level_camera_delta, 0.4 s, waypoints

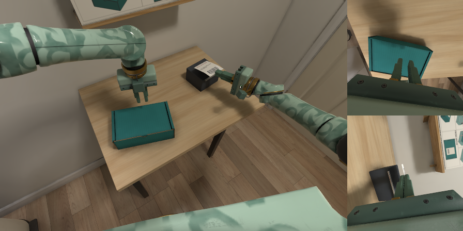R 183 467 532, -78 10 62, -8 -100 6, 0. L -110 450 384, 0 100 0, 98 0 22, 16. Base. Head -10 55. Camera 595, 0 82 57, 100 0 0

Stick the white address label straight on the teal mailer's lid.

R383477383497523497499 L500500499500500500500 B500500500 E500500
